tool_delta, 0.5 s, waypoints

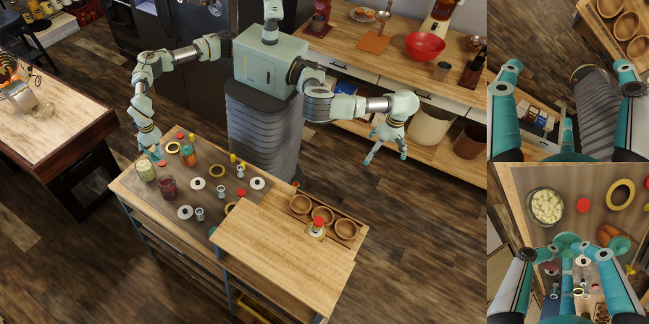R -383 1045 870, 0 100 0, 93 0 37, 13, tips 0 -15 146, 12 7 146, -14 7 146. L 501 940 785, 0 100 0, -77 0 -64, 142, tips 0 82 147, 71 -41 147, -71 -41 147. Base. Camera 1221, -1 79 62, 100 1 0

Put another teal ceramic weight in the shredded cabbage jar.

R523446500500501541487t500511495i483491490m517492490 L500500500 B500500500
